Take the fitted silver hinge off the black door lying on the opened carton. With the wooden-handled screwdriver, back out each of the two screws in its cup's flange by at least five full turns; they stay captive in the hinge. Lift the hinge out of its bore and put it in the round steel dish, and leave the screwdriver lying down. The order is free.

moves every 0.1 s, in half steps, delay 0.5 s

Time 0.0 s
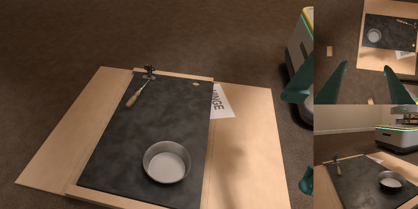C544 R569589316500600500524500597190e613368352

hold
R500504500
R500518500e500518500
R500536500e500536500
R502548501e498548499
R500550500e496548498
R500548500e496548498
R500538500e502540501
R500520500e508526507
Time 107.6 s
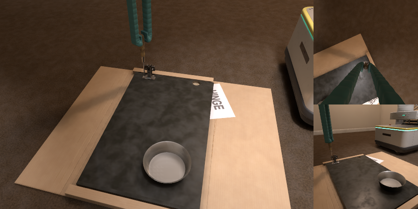C544 R484618468500600500576500565022e563412456

R501500498500584500500
R501500498500584500500
R500498500500584500500
R498498499500584500500
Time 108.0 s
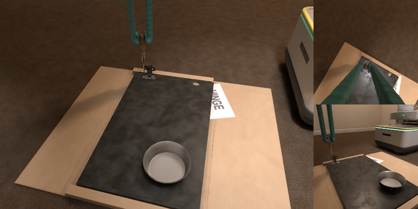C544 R484618468500600500600500509022e563412456

R499500497500586500500
R499500497500584500500
R500500500500582500500
R500500500500578500500
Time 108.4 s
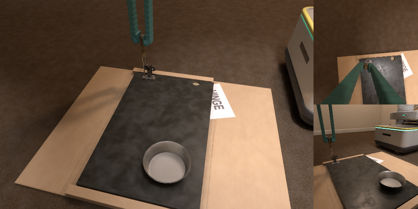C544 R484618468500600500587500450022e563412456

R501506498500552500500
R503510499500518500500
R503510499500474500500
R502510501500438500500
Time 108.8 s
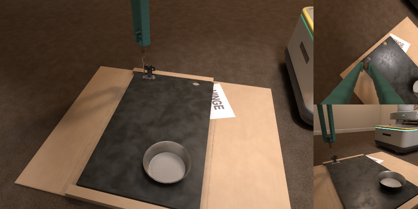C544 R484618468500600500541500409022e563412456

R502510501500420500500
R504510502500414500500
R504510502500412500500
R502510501500412500500
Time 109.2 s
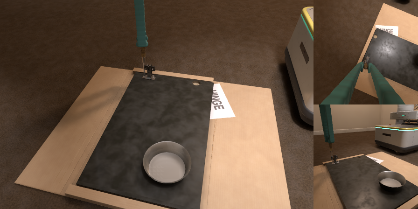C544 R484618468500600500505500400022e563412455

R502510501501412498500
R502510501500412500500
R502510501500412500500
R502510501500414500500
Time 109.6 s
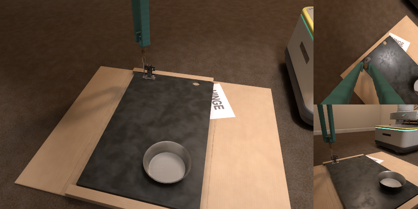C544 R484618468500600500552500415022e563412456

R502510501501414498500
R502510501500414500500
R503510499500412500500
R503510499501412498500
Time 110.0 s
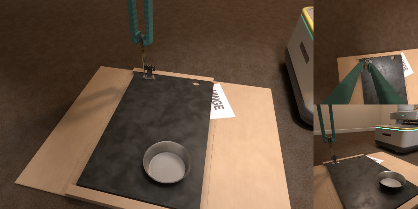C544 R484618468500600500592500461022e563412456

R500510500501412498500
R502510501499412497500
R502510501498412499500
R503510499500412500500
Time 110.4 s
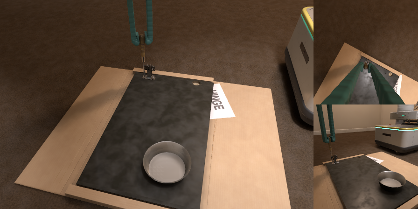C544 R484618468499600500598500521022e563412456

R501510498500412500500
R500510500501410498500
R500510500501410498500
R501510498500412500500
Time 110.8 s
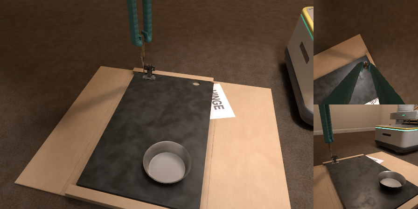C544 R483618468500600500567500574022e563412456

R501510498500412500500
R501510498500412500500
R501510498500412500500
R503510499500412500500
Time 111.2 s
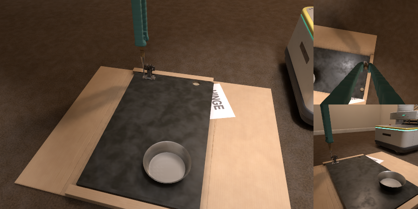C544 R483618468500600500511500599022e563412456

R503510499500412500500
R503510499500412500500
R504510497500412500500
R504510497500412500500
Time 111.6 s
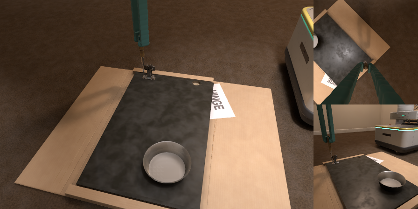C544 R483618468500600500451500587022e563413456

R503510499501412498500
R503510499501412498500
R503510499500412500500
R503510499500412500500
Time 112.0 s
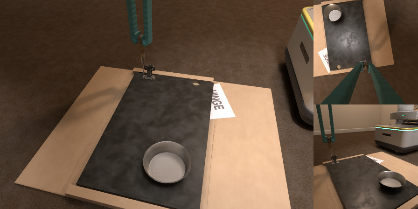C544 R483618468500600500409500542022e563412456

R503510499500414500500
R503510499500414500500
R503510499500412500500
R503510499500414500500
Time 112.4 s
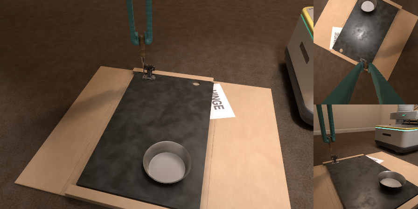C544 R483618468500600500402500481022e563412455

R503510499500440500500
hold
R503510499498492499500
hold
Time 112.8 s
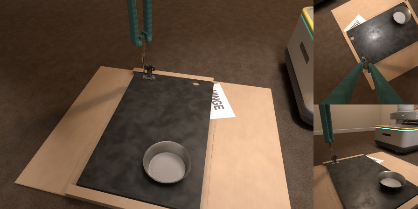C544 R484618468499600500430500428022e563412455

hold
R500504500
R500498500500504500500
R500496500500532500500
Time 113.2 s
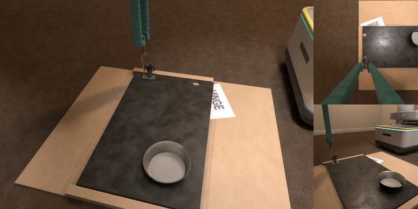C544 R484618468500600500465500406022e563412455

R497496501500564500500
R497500501500582500500
R498500499500584500500
R500500500500582500500
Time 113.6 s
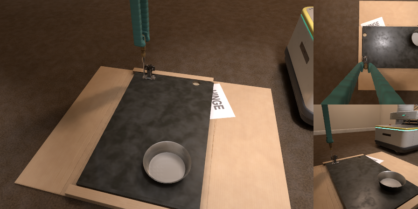C544 R484618468500600500466500406022e563412455

R499498502500582500500
R499500502500584500500
R498498499500584500500
R500500500500584500500
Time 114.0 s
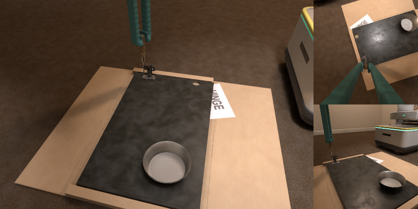C544 R483618468500600500432500426022e563412455

R499500502500586500500
R499500502500586500500
R499500502500584500500
R500500500500584500500
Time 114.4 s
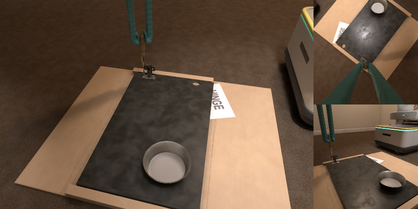C544 R483618468500600500402500478022e563412456

R500500500500586500500
R499498502500586500500
R501498503498584499500
R502500501498584499500
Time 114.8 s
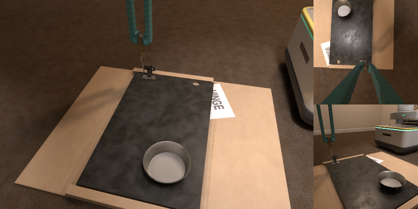C544 R483618468500600500408500540022e563412456

R502500501500586500500
R502500501500586500500
R500498500500584500500
R500500500500584500500
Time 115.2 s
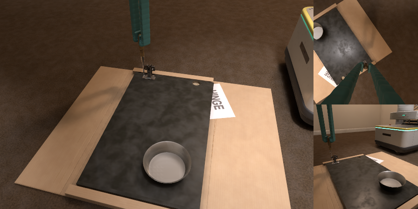C544 R483618468500600500449499586022e563412455

R502498501500586500500
R502500501500586500500
R500500500500584500500
R501500498500584500500
